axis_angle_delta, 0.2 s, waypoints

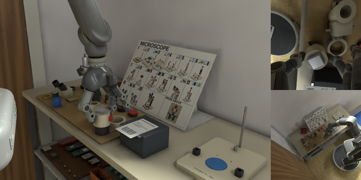R 415 296 79, 4 1 -100, 90 44 4, 51, tips 0 -38 175, 30 99 175, 0 36 177, -30 99 175. Base. Camera 225 -547 473, 33 88 -34, 94 -35 1

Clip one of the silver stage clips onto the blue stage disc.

position: 0.0 0.0 0.1; rotation: 0.33 -0.94 0.11 0.1; gripper: 3.7; thumb: 0.0 2.8 -0.9; index: 0.0 0.0 0.0; middle: 0.0 -4.2 -1.6; ring: 0.0 0.0 0.0
